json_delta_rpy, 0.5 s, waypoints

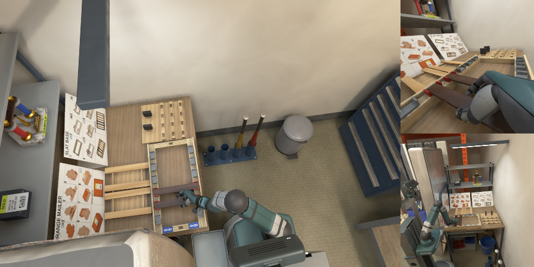R 309 478 51, -17 74 -65, 97 23 1, 20, tips 16 23 124, 15 71 125, 7 45 63. Base. Camera 14 342 1640, 40 -3 -91, -15 -99 -3

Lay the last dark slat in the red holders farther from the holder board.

{"arm": {"position": {"x": -0.2, "y": -0.4, "z": -0.9}, "rotation": {"roll": -0.1, "pitch": 0.0, "yaw": 0.0}, "grip": 0.29, "thumb": {"thumb_x": 0.2, "thumb_y": -5.5, "thumb_z": 0.2}, "index": {"index_x": -0.1, "index_y": 4.8, "index_z": 0.0}, "middle": {"middle_x": 0.0, "middle_y": 0.0, "middle_z": -0.1}}}
